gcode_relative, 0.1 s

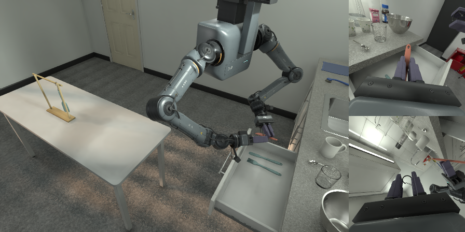R 399 -158 353, 58 82 0, -54 38 -75, 26. L 367 21 248, 81 -54 -25, -55 -83 2, 13. Base. Camera 662 -939 1050, -60 51 -62, 65 76 1

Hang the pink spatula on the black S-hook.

T1 G91 G1 X0.5 Y7.2 Z1.3 A0.0 B0.0 C0.0 S0.0
T2 G91 G1 X1.6 Y-0.6 Z13.3 A-3.9 B-5.4 C0.3 S7.6
